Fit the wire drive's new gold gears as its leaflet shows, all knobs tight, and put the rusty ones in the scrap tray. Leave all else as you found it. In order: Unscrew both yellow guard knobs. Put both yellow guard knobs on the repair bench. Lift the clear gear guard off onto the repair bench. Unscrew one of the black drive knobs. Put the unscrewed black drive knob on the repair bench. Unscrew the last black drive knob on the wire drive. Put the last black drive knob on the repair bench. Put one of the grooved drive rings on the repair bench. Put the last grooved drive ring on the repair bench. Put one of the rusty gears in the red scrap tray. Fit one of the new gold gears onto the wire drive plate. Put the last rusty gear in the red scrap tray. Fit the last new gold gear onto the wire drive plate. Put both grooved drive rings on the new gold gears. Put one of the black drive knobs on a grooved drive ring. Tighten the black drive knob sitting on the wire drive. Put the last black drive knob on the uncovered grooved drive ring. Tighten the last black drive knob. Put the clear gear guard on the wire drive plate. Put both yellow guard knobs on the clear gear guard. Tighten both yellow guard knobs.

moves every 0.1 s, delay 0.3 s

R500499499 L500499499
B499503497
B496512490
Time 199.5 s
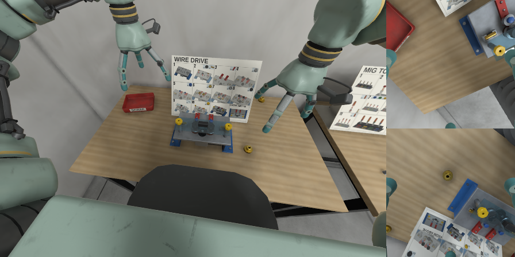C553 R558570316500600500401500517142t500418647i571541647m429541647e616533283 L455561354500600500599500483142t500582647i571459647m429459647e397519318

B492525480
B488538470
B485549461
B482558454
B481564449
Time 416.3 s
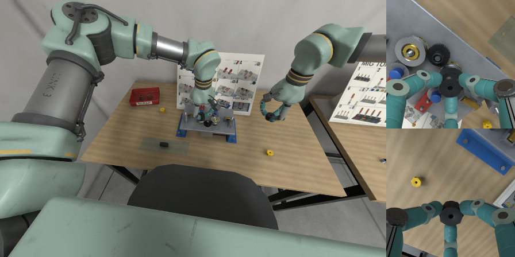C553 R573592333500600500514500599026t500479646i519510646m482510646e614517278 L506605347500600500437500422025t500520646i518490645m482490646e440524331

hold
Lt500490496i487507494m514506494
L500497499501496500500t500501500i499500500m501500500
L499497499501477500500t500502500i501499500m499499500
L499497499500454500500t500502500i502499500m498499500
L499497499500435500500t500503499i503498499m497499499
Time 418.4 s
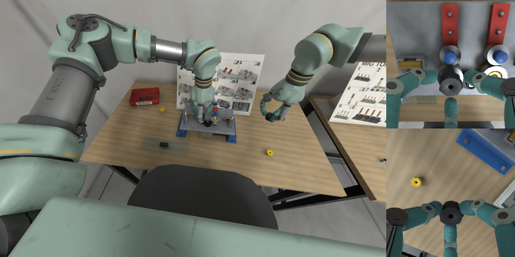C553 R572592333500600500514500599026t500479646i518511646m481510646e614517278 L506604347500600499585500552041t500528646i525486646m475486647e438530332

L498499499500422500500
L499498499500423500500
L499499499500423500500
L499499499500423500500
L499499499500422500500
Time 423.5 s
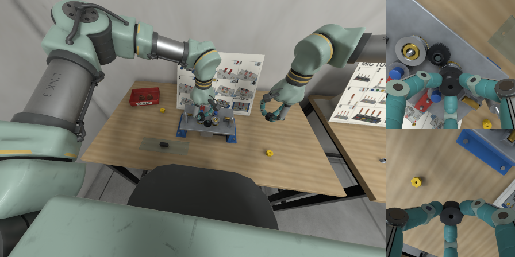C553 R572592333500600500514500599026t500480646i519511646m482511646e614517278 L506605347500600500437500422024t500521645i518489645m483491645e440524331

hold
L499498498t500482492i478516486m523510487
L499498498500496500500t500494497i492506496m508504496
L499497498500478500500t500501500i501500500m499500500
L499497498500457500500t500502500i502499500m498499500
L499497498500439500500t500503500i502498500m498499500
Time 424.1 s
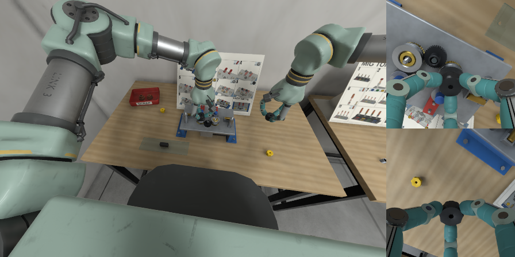C553 R573592333500600500514500599026t500480646i519511646m482511646e614517277 L506605347500600500433500426025t500521645i518490646m483490645e440524331

L499498499501430500500t500503500i503498500m497499500
L499498499500427500500
L499498499500427500500t500501500m498499499
L499498499500427500500t500501500i502499500m497498500
L498498499501427500500t500502500i502499500m497498500
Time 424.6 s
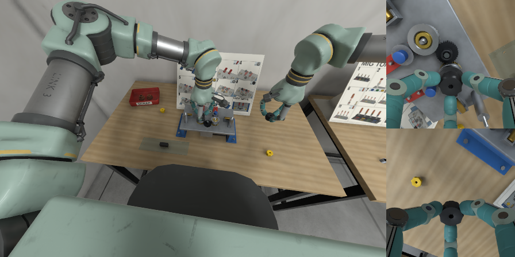C553 R572592333500600500514500599026t500480646i519511646m482511646e614517278 L506604347499600500499500400034t500526646i522488646m479488646e440525331

L498498499501427500500t500503501m497498501
L499498499501427500500i502499501
L499498499500427500500m498499501
L499499499500426500500
L499499499500426500500
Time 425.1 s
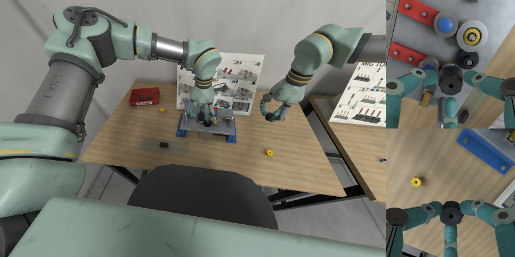C553 R572592333500600500514500599026t500480646i519511646m482511646e614517278 L506604347500600500583500444040t500528646i524486646m476486646e439527332

L499499499500426500500
L499499499501427500500
L499499499501427500500
L499499498501427500500
L499499499500427500500
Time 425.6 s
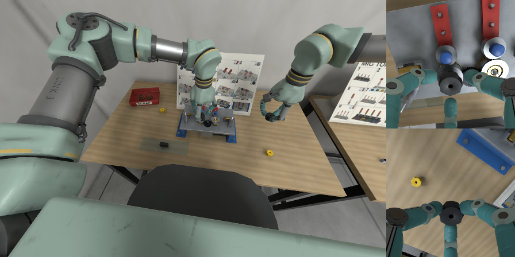C553 R572592333500600500514500599026t500480646i519511646m482511646e614517278 L506604347500600500588501547042t500529647i525486647m475486647e439529332

L499499499500427499500
L499499499500427499500
L499499499500426500500e499516503
L499499499500426500500
Rt499509497i489495496 L499498499500427500500
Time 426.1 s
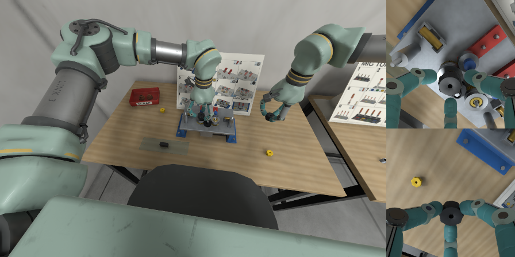C553 R572592333500600500514500599026t500480646i519511646m482511646e614517278 L506604347500600500509500600042t500529647i525486647m475486647e437532333

L499499499500430500500
L499501499500449500500
Rt499509496i490495496m512492494 L499503498500470500500
Rt499508497i491496496m510493495
Rt499507497i492497497
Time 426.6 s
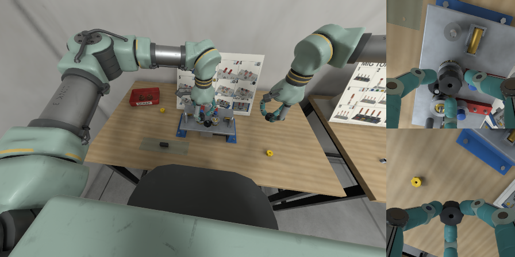C553 R572593333500600500514500599026t500480647i519511647m482511646e614517278 L506604348500600500431500573042t500529647i525486647m475486647e437538334

Rt499506497m509494496
hold
Ri493497497
Rt499507497i491496496m511493494
Rt499509497i489495496m512492494 Lt500495500i495503500m505503500
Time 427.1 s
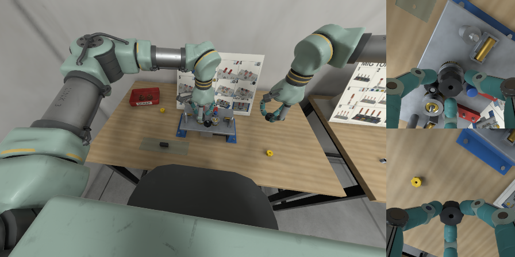C553 R572593333500600500514500599026t500479646i519511647m482511646e614517278 L506605347500600500424500565042t500529647i525486647m475486647e437539334

Ri489495495m513492493 L498499500
Rt499510496 Lt500495500i495503500
Rt499509496 Lt500495500i495503500m505503500
Rm511493495 Lt500497499i495502498m504502498
Rt499508497i490496496 L499499499t500489496i485508493m514508493
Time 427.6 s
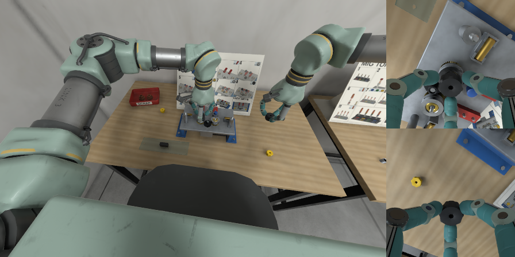C553 R572593333500600500514500599026t500479647i519511647m482510646e614517278 L506605347500600500424500565032t500524647i521488647m479488647e437539334

Rt499508497 L499499499500512500500t500485493i479512488m520512488
Rt499508497 L499499499500532500500t500483492i477513486m523513487
Rt499508497i491495496 L499498499500553500500t500482491i476514485m525513485
L499498499500566500500
L499498499501571500500i476514485
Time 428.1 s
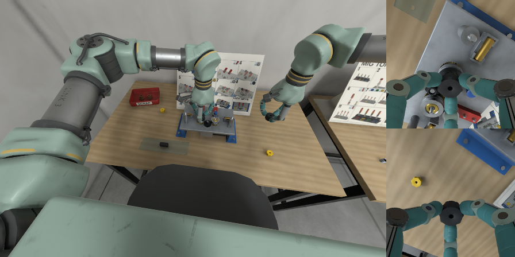C553 R572593333500600500514500599026t500479647i519511647m481510646e614517278 L506605347500600500436500577025t500520646i518490646m481490646e437538334

Rt499507497i492496497 L499498499500572500500
Rt499507497m511493495 L499498499500572500500
Rt499507497 L499498499500572500500
Rt499507497 L499498499500572499500
L498498499500573499500
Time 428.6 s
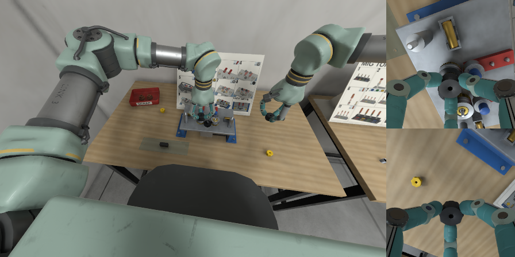C553 R572593333500600500514500599026t500479647i519511647m482510646e614517278 L506605347500600500525500597025t500520645i518490646m481490646e438534333

L498498499500573500500
L498498499500573500500
L499498499500572500500
L499498500500572500500
L499498500500572500500
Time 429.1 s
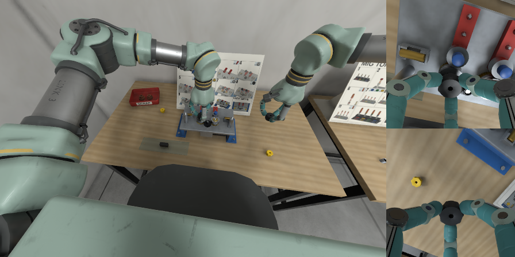C553 R572593333500600500514500599026t500479647i519511647m482510646e614517278 L506605347500600500594500533025t500520646i518490646m481490646e438531333

L498498500500573500500
L499498500500573499500
L498498500500573499500
L498498500500572500500
L498498499500572500500i478515486m527510485
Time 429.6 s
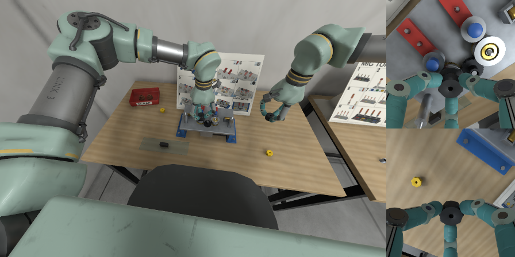C553 R572593333500600500514500599026t500479647i519511647m482510646e614517278 L506605347500600500586500449025t500520646i517490646m481491646e439528332

L498498499500569500500
L498498499500564500500i480515486
L498498499500558500500
L498498500501554500500i482517487m528508486
L498498500500553500500
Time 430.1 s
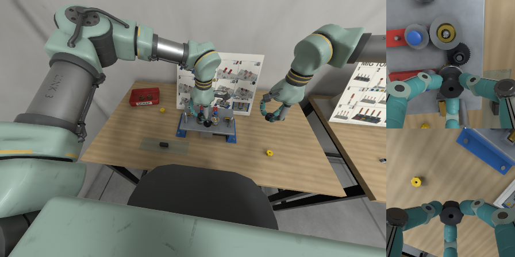C553 R572593333500600500514500599026t500479647i519511647m482510646e614517278 L506605347500600499501499400025t500521646i515488646m480492646e440526331

L498498500500553500500i483520487m529506486
L498498500500544500500
R499499499 L499498499500529500500t499483491i485523487m527501487
L499498499t499484492i488525488m526497489
Lt499485492i490527488m526494489
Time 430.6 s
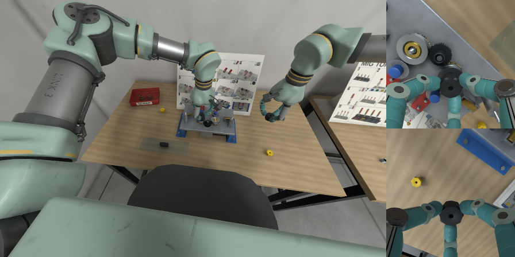C553 R572593333500600500514500599026t500479647i519511647m482510646e614517278 L506605347499600500439499421024t500520646i513484645m481498645e441525331

Lt499485493i492528488m526493489
Lt499485493i492529488m526492490
Lt499484492i490528487m526493489
Lt499482491i485527485m525498488
Lt499481490i483527484m522502488
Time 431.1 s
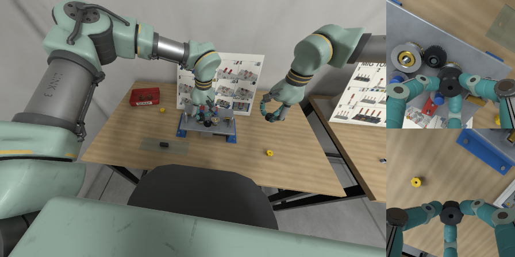C553 R572593333500600500514500599026t500479647i519511647m482510646e614517278 L505605348499600500433499425024t500521646i517487646m484493645e441524331

Lt500490496i489513493m511503495
Rt499507497i491496496m511494495 Lt500501500i499500500m500500501
Lt500502500i501499500m499499500
Lt500503500i503499500m498498500
L500494498500501500500t500503500i504499500m498497499
Rt499508497i490495495m511493494 L500487498t500503500i504499500
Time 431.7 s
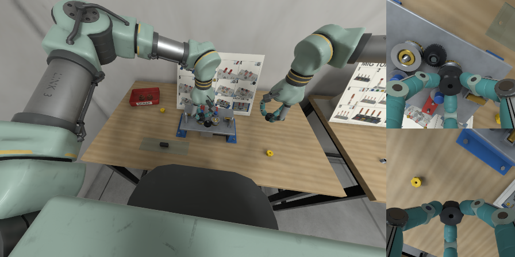C553 R572593333500600500514500599026t500479647i519511647m482511646e614517277 L505605348499600500433500426027t500523646i518486647m483491646e441524331

Rt499508497 L498479496500491499500m499497499
Rt499508497 L495475490500474499500m497498500
Ri489495495m512493494 L490479482500456500500t500501500i502500500m496498501
Rt499509496i488494495m513492494 L485487474500443500500t500501500m496499501
R494498500t499510496 L481495469500436500500m497499501
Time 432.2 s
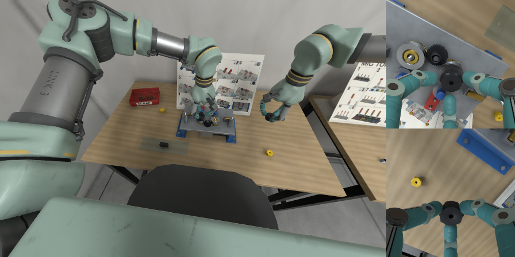C553 R572593333500600500514500599026t500479647i519511646m482511646e614517278 L505601347500600500438500421035t500526646i523485647m481487645e439521330

R487497502500498500500t499510496 L478503467500433500500t500501500i501501500m498500501
R472496508500496500500t499510496 L476508467500432500500m498500501
R454494515500493500500 L475511469500431500500
R439494522500491500500 L473514471500431500500
R429495526500490500500 L472515474500431500500
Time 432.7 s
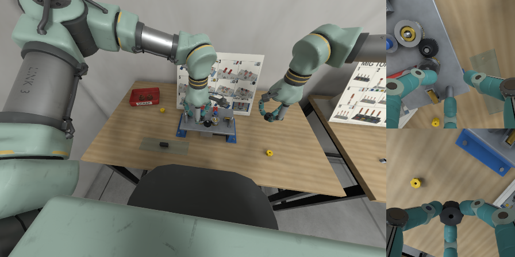C553 R570592334500600500512500599026t500480646i519511646m482511646e612517280 L498599336500600500516500401040t500528646i524486647m476486646e431520329

R425498525500489500500 L469517477500431499500
R423502521500489500500 L469518480500431499500
R425508512500488500500 L467519483500431500500
R428516502501489500500t499509496 L467519486499431500500
R441522495501490501500 L466520490499431500500
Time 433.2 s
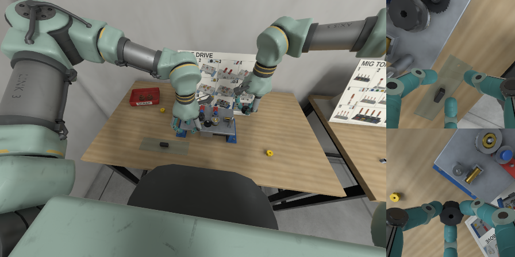C553 R542592345500600499498501600026t500480646i519511646m482511646e594516296 L486606326500600500592500462040t500528646i525486647m476486647e420526329

R459524493501492501500 L467520492500431500500
R478520494t499510496m514492493 L466520495500431500500
Rm513492494 L467521496500432501500
L468521498500433500500
L469521499500435501500
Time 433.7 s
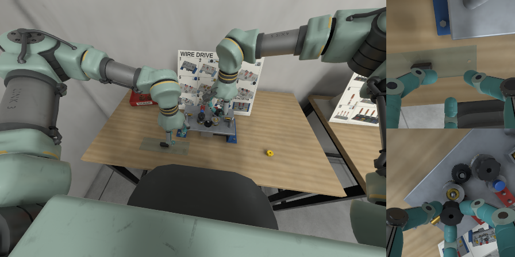C553 R523599345500600500486500599026t500480646i519511646m482511646e579521306 L475613324501600500590500543040t500528646i525486647m476486647e407536327

L474519500500444500500
Rt499509497 L481516500500456501500
L489511500500472500500
R501499499 L496505499500485500500
Rt499509496i489495495
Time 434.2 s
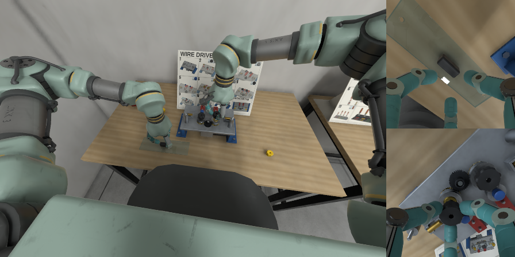C553 R522601344500600500486500599026t500480646i519511646m482511646e579522306 L463622324501600500530500595040t500528646i525486647m476486647e395547322

Rt499508496i490495496m510494495
Rt499507497i491496497m510494496
Rt499507497m510494495 L500499499
Rt499508497i490495496m512493495
Rt499508497
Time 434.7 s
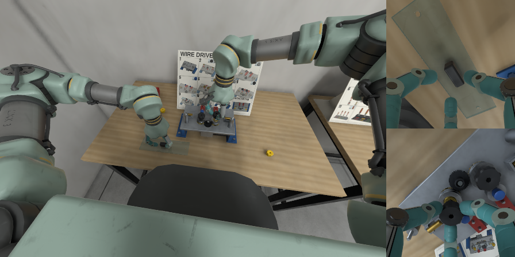C553 R522601345500600500486500599026t500480646i519511647m482511646e578522306 L462623324501600500517500599040t500528646i525486647m476486647e393549321

R501499498t499508497i490495495
R502499498t499507497
hold
Rt499507497i491496496m511493495
Rt499508497
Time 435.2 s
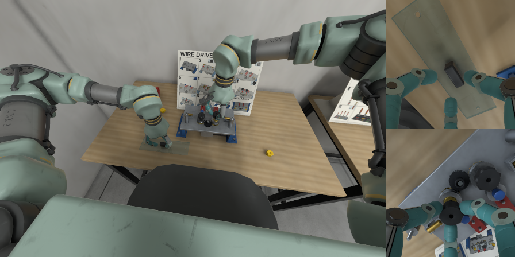C553 R522601344500600500486500599026t500479647i519511646m482511647e579522306 L462623324501600500517500599040t500528646i525486647m476486647e393549321

Rt499508497i490495496m511493494
Rt499508497
R501499499t499508497 L501499499
R501501500t499508497 L502502498501499501500
R501503500t499509496m512493494 L503507498
R501506500 L503513498e507505505
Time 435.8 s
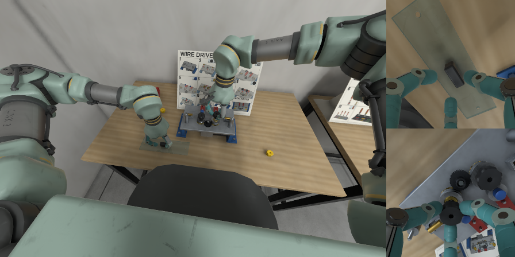C553 R523601344500600500486500599026t500479647i519511646m482510646e579522306 L462623324501600500517500599040t500528646i525486647m476486647e393549321

R501508499 L502516499
R501508499t499509496i488495495m512492494 L501516499
R501507499i488494495 L501513499
Rt499509496i487494494 L501508499
Rt499509496m513492493 L501504499
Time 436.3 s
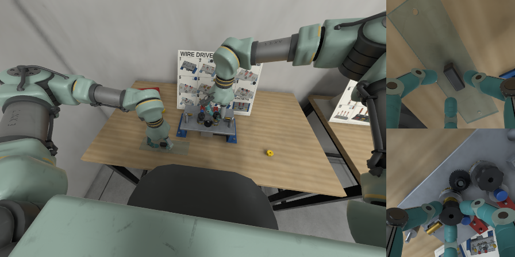C553 R523603345500600500486500599026t500480646i519511647m482511646e579523307 L462627324500600500516500599040t500528646i525486647m476486647e395551322

R501500499t499511496i486494494m514492493
Rt499513495i484492492m516490492
Rt499515493i481491490m518489490
Rt499515493i480491490
Rt499514493i481491490
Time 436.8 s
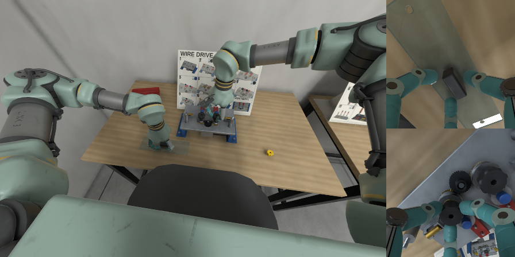C553 R523604345500600500486500599025t500480646i519510646m482510646e579524307 L463630324500600501516499599040t500528646i525486647m476486647e395553323

Rt499514494
L502498499
hold
Rt499515493
hold
L501499499
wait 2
R501500499500523500500e497500501 L500499499t500493500i493504500m507504500
R501500499500546500500 L499499500t500489500i490506500m511506500
R501500499500567500500 Lt500489501i489506500m511506500
R500500499500575500500 Lt500489501i489506500m511506500
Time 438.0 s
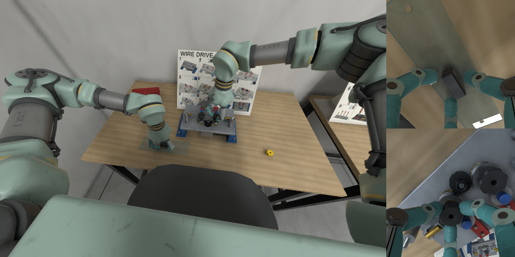C553 R523604345500600500486500599025t500480646i518510646m482510646e579524307 L463630324500600501516499599040t500528646i524486647m476486647e395553323

R500500499500578500500 L500499499t500497498i494503497m506504497
R500500499500578500500 Lt500487491i484511488m517511488
R500500499500578500500 Lt500478484i475517478m526517477
R500500499500578500500 Lt500475484i477517480m524517479
R500500499500579500500 Lt500473484i482517485m518517484
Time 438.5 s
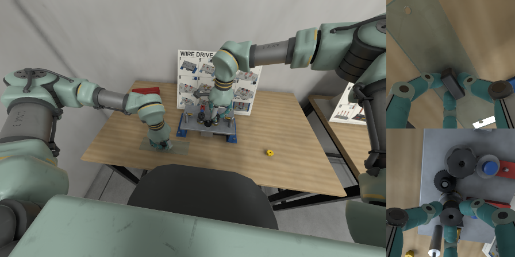C553 R522604345500600500566500575025t500480646i518510646m482510646e579524307 L462630324500600501516499599019t500519648i513491647m486491647e395553323

R501500500500579500500 Li484518487m515518487
R501500500500579500500 Lt500475486i485518487m514519487
R501500500500578500500t499515494i480491490m519488490 L501498499i485519486
R501500500501578500500 L501493499
R501500500501578500500 L501486499i486519486m514520486
